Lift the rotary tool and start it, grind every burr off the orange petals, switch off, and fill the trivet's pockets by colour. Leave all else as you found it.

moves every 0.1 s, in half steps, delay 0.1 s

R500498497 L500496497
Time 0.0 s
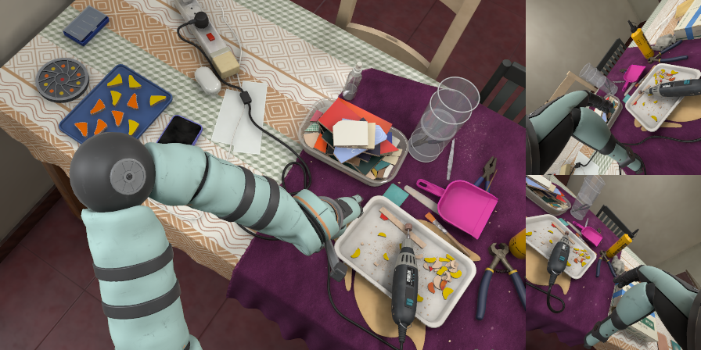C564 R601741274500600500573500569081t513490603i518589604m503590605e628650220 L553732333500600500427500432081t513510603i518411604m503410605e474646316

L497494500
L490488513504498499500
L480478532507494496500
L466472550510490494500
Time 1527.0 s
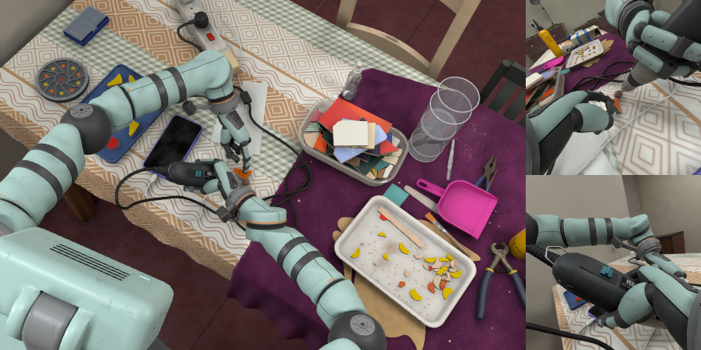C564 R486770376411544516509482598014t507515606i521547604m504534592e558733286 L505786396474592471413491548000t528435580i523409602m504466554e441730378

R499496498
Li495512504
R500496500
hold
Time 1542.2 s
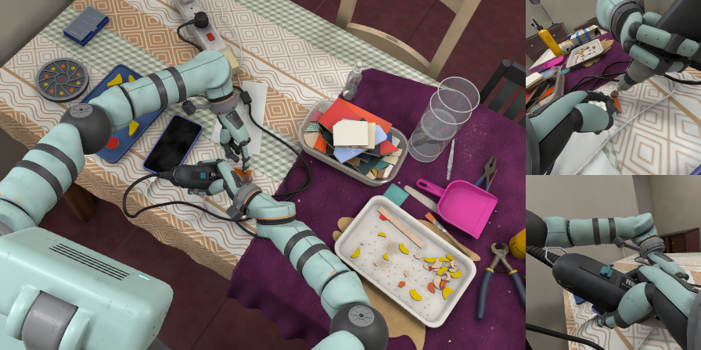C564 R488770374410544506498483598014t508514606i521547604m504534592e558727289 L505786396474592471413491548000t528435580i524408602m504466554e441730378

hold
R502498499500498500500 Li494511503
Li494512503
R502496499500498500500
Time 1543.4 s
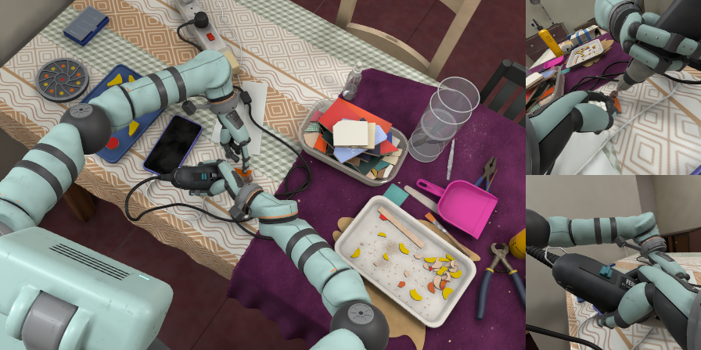C564 R488770373410544504496482598014t507514606i521547604m504534592e558727289 L505786396474592471413491548000t528435580i524408602m504466554e441730378

hold
R502496499500498500500
hold
R502496499502498499500
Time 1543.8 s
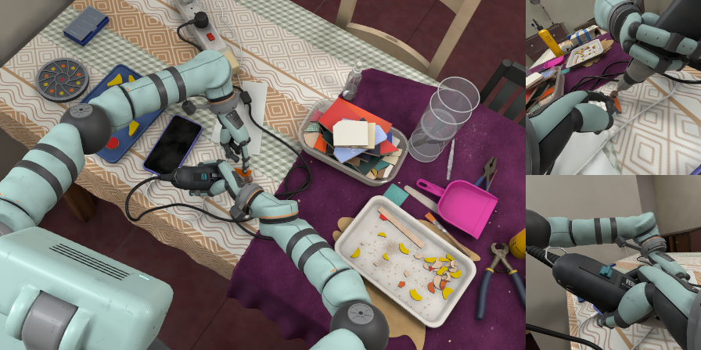C564 R489770373410543503495482598014t507514606i521547604m504534592e557727289 L505786396474592471413491548000t528435580i524408602m504466554e441730378

hold
R502496499499498498500
Li495510503
R502498499500498500500
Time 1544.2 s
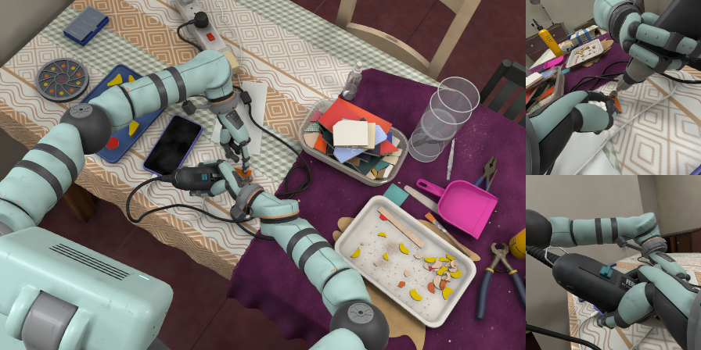C564 R489770373410544503494482598014t507514606i521547604m504534592e557726289 L505786396474592471413491548000t528435580i524408602m504466554e441730378

hold
R502496499500498500500 Li494510503
R502496499
R502496499
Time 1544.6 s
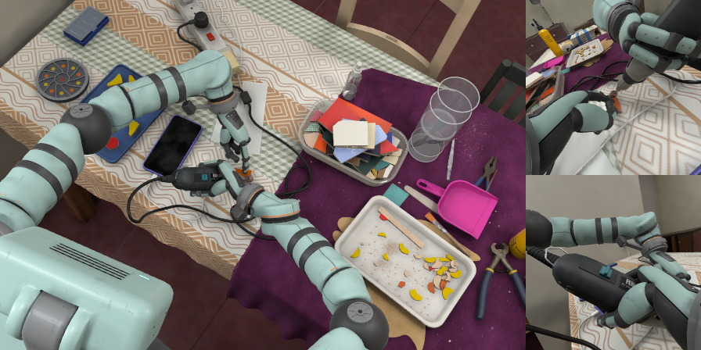C564 R489770373410544502493482598014t507514606i521547604m504534591e557726290 L505786396474592471413491548000t528435580i525408602m504466554e441730378

hold
Li494510502
hold
hold
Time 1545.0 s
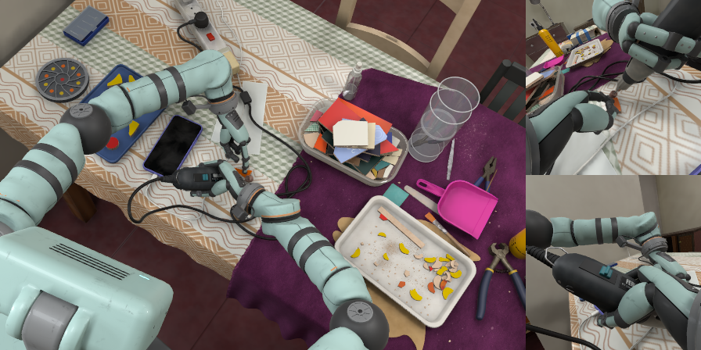C564 R489770373410544501493482598014t508514606i521547604m504534591e557726290 L505786396474592471413491548000t528435580i525408602m504466554e441730378

hold
Li493511503
hold
R502496499500498500500
